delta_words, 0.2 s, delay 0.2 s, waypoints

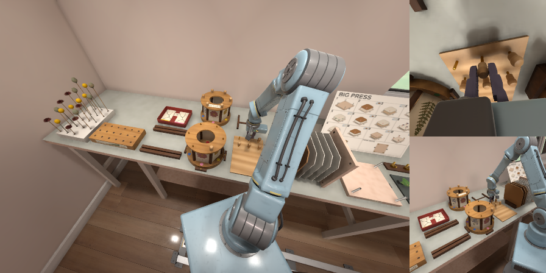R 250 605 536, 0 100 1, 98 0 -21, 18. Base. Head -18 49. Camera 1457, 0 75 66, 100 0 0

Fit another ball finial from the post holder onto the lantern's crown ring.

R left 10 up 90 tipaway 0 close 18 B500500500
